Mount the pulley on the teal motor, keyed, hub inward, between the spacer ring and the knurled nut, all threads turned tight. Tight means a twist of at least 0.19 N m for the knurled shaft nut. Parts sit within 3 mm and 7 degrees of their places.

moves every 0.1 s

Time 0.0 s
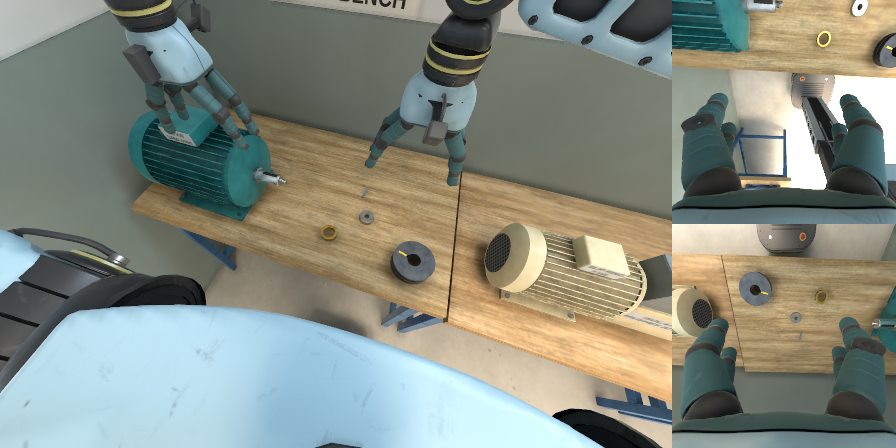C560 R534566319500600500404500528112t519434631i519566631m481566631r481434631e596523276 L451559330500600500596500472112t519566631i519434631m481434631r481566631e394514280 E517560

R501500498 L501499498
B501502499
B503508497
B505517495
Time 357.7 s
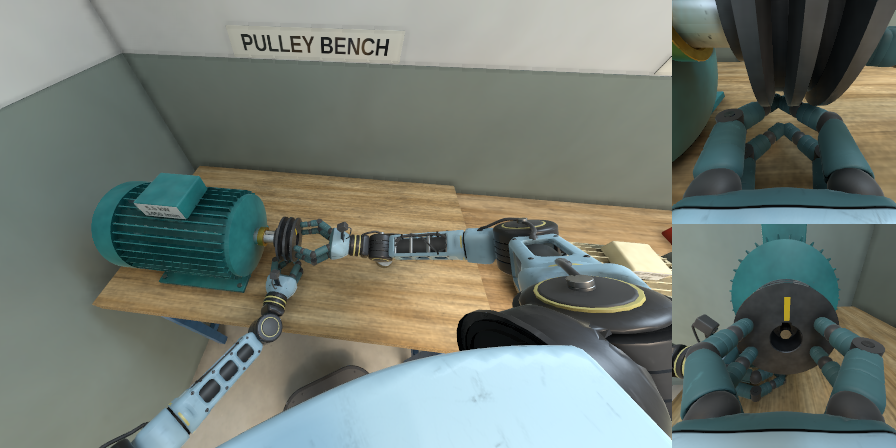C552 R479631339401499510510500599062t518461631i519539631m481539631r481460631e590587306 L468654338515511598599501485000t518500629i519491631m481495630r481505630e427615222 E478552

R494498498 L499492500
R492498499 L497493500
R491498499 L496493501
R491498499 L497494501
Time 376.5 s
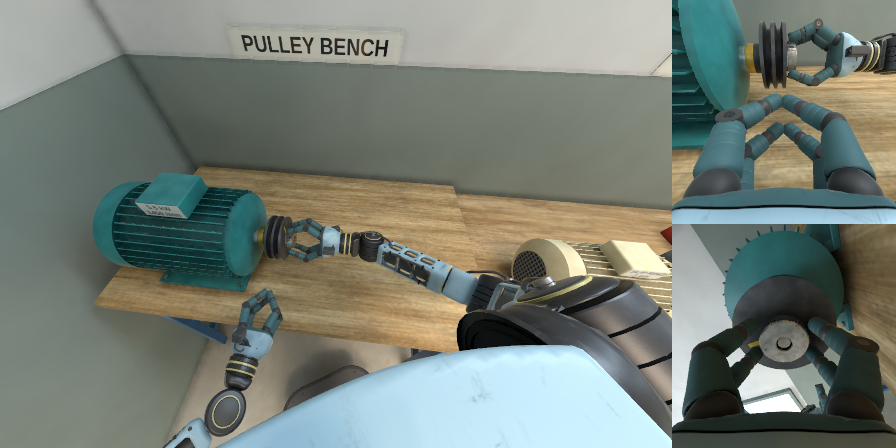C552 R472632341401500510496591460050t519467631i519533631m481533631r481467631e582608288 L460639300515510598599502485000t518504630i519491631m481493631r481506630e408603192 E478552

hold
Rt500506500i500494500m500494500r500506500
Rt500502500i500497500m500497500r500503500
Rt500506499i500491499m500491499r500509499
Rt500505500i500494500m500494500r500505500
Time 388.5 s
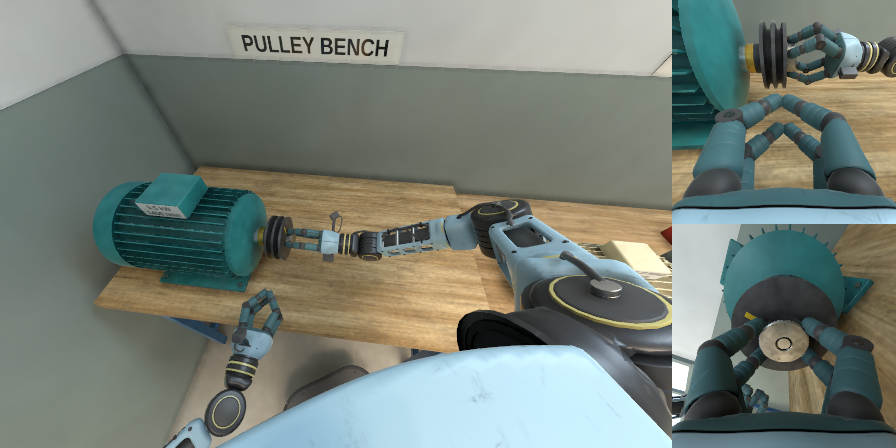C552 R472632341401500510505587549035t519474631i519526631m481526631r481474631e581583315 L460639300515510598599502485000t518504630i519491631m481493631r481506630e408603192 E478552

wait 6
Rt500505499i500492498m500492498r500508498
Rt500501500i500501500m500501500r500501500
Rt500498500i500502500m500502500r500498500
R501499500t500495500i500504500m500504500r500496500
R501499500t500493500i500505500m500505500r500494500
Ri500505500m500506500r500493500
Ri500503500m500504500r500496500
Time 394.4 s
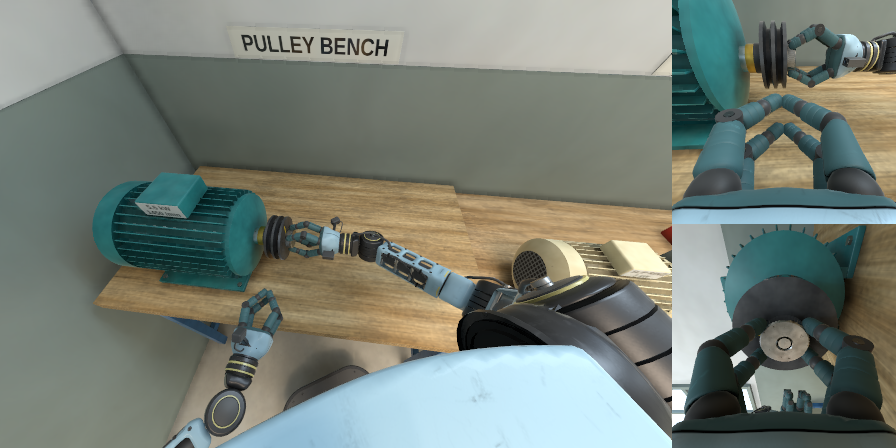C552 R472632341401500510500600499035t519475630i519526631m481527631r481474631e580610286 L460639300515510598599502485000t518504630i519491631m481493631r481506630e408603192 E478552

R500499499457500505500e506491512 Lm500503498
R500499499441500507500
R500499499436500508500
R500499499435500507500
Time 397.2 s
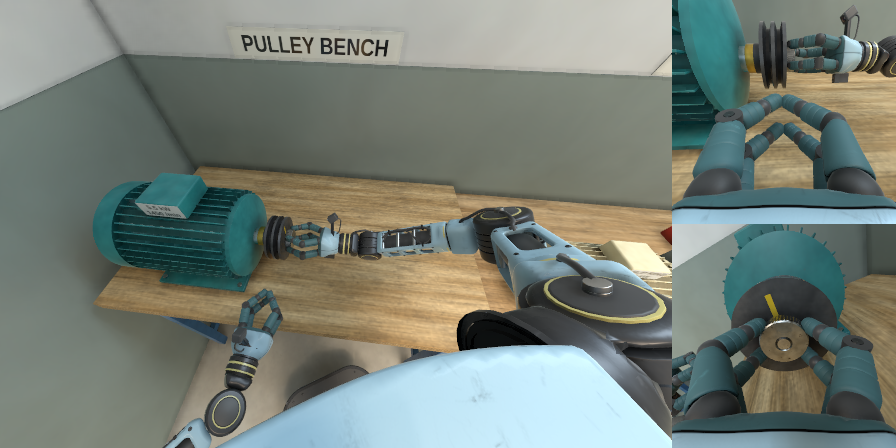C552 R471632341401500510509541591034t519475630i519525631m481526631r481474631e582585313 L460639300514510598599502485000t518504630i519491631m481493631r481506630e408603192 E478552

R500500499478500502500
R500499499486500502500
hold
hold
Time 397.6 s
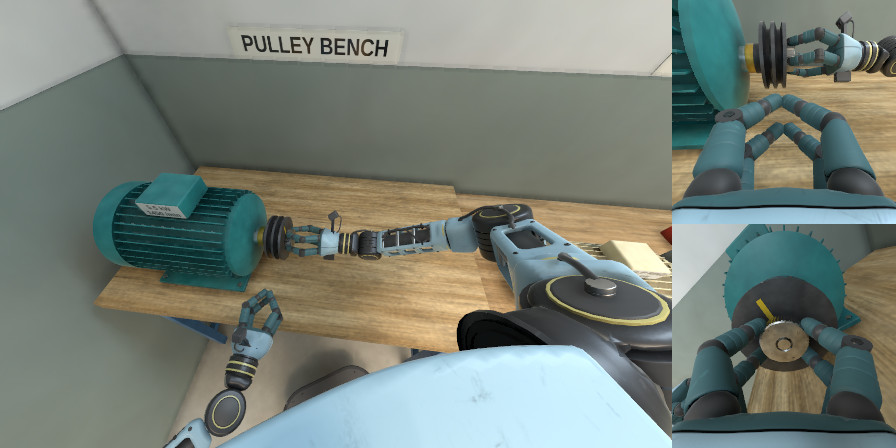C552 R471632341401500510508557581034t518475630i519525630m481527631r481474631e582585314 L460639300514510598599502485000t518504630i519491631m481493631r481506630e408603192 E478552

hold
R500500499498500500500
hold
Rt500504499i500493498m500491498r500508498
Rt500501500i500501500m500501500r500501500
Rt500498500i500502500m500502500r500498500
Rt500496500i500504500m500504500r500496500
Rt500489500i500510500m500510500r500490500
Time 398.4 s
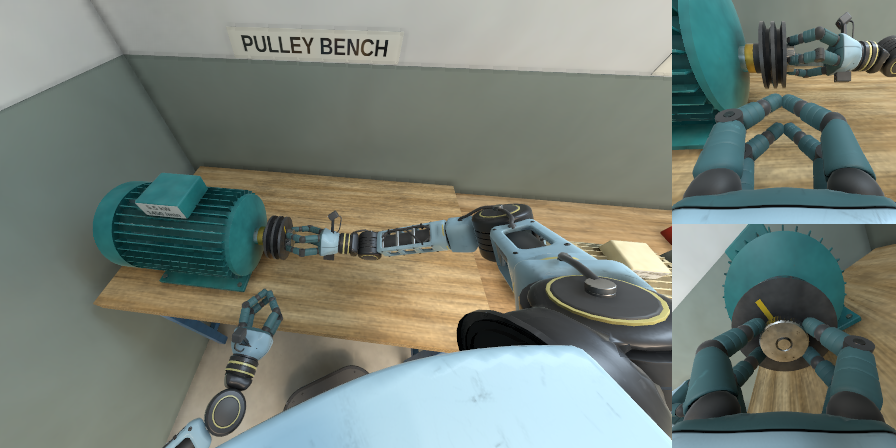C552 R471632341401500510508559581039t519472631i519527631m481529631r481471631e582585314 L460639300514510598599502485000t518504630i519491631m481493631r481506630e408603192 E478552

R500499499t500487500i500513500m500511500r500488500
Rt500491500i500510500m500508500r500491500
Rt500497501i500505501m500503500r500496500
hold
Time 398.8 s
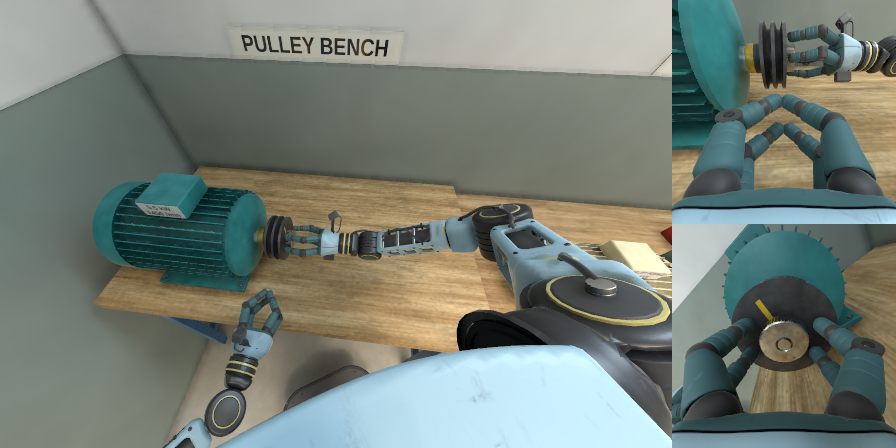C552 R471632341401500510508559580061t519462631i519539631m481538631r481461631e582585314 L460639300515510598599502485000t518504630i519491631m481493631r481506630e408603192 E478552

Rt500501500
R507499498
R518499497
R531497495504500499500 Lm500503498
R541494494510500499500
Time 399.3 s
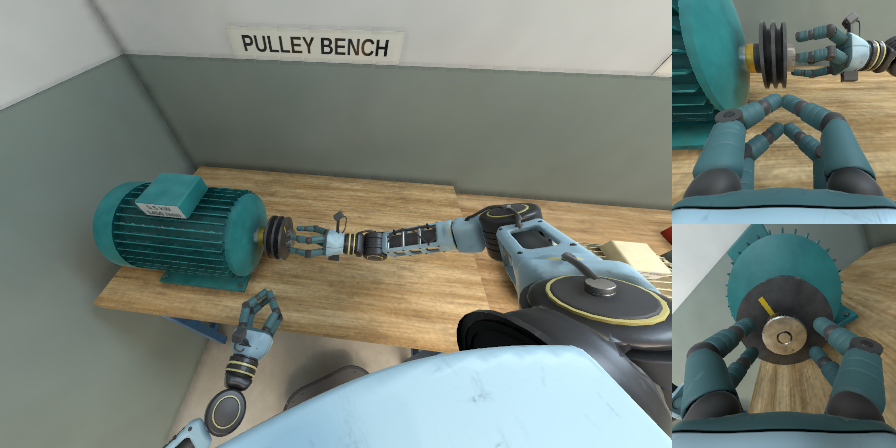C552 R477632341401500510508558581060t519462631i519539632m481538631r481461631e586583313 L460639300515510598599502485000t518504630i519491631m481493630r481506630e409603192 E478552

R547488494518500498500
R549483493527500497500 Lt500498500
R544482494529500497500
R535485495525499498500 Li500505498
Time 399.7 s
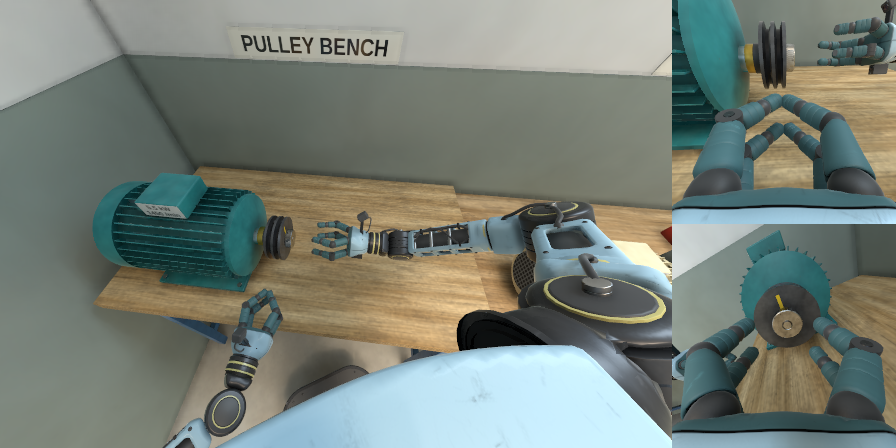C552 R493627339401501511511534593060t519462631i519538632m481538631r481461631e598576307 L460639300515510598599502485000t518504630i519491631m481493630r481506630e408603192 E478552

R523489497517499499500
R511494498
hold
R500499499501500500500
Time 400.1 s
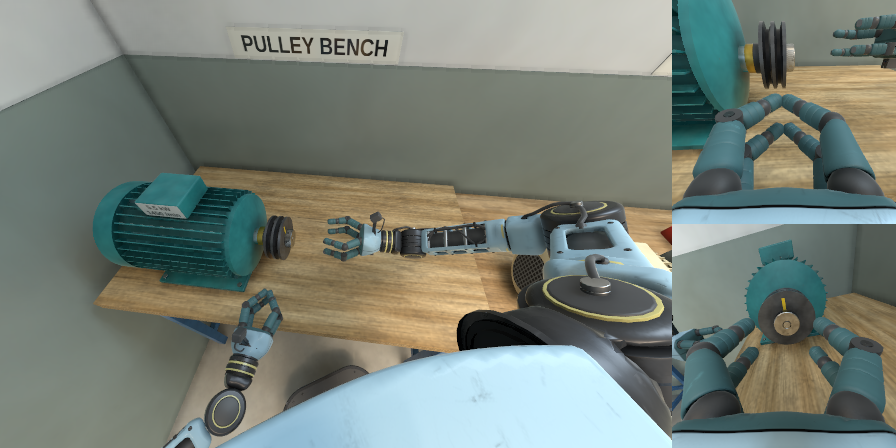C552 R499625339401500510510520597060t519462631i519538632m481538631r481461631e603573305 L460639300515510598599502485000t518504630i519491631m481493630r481506630e408603192 E478552

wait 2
Lt500502500i500501499m500499500r500501499
Lt500518502i500486502m500484503r500516502
Lt500531502i500470501m500468502r500532502
Lt500533501i500466501m500464501r500536501
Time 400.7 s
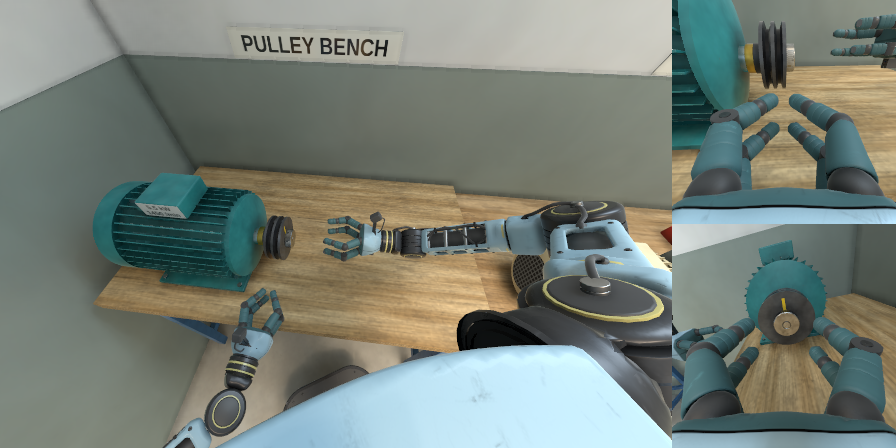C552 R499625339401500510510520598060t519462631i519538632m481538631r481461631e603573305 L460639300514510598599502485021t518518632i519482632m481482632r481518632e408603192 E478552

Lt500526499i500474499m500473499r500527499
Lm500486498
Lt500506499i500495499r500506499
hold
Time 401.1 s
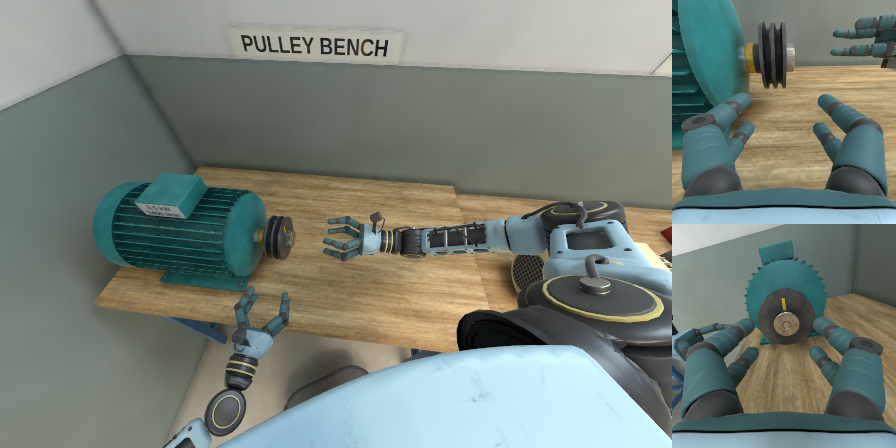C552 R499625339401500510510520598060t519462631i519538632m481538631r481461631e603573305 L460639300514510598599502485071t518544631i519457631m481456631r481544631e408603192 E478552

hold
hold
Lt500499500m500501500r500499500
hold
L501499499
L502499499
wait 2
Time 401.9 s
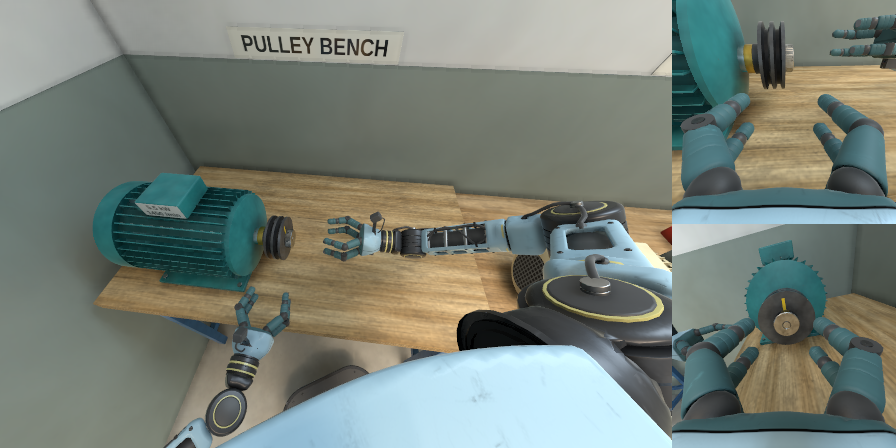C552 R499625339401500510510520598060t519462631i519538632m481538631r481461631e603573305 L461639300514510598599502485070t518543631i519457631m481457631r481543631e408603192 E478552

hold
hold
hold
hold
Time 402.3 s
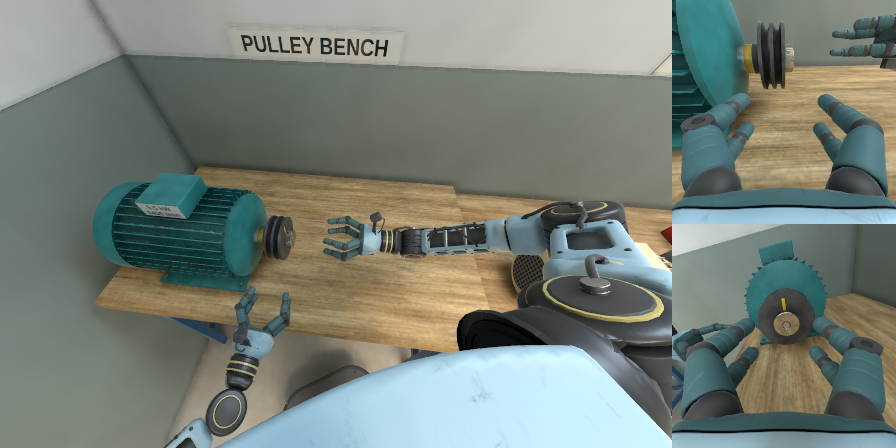C552 R499625339401500510510520598060t519462631i519538632m481538631r481461631e603573305 L461639300514510598599502485070t518543631i519457631m481457631r481543631e409603192 E478552

hold
hold
hold
hold
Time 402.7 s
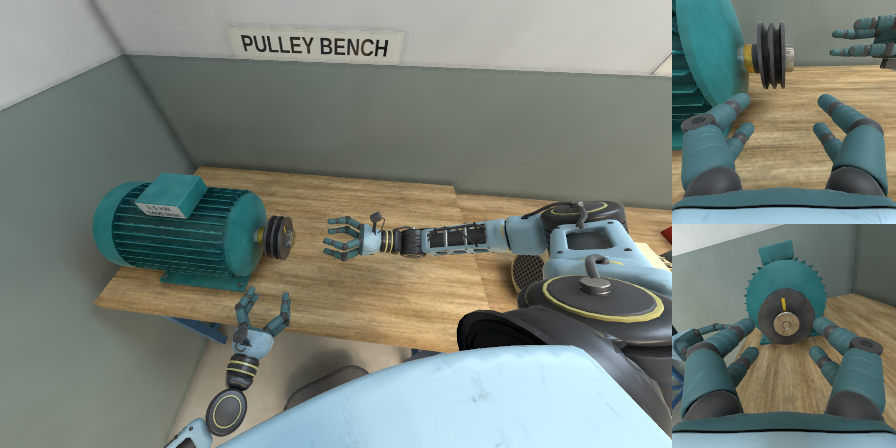C552 R499625339401500510510520598060t519462631i519538632m481538631r481461631e603573305 L461639300514510598599502485070t518543631i519457631m481457631r481543631e409603192 E478552

done
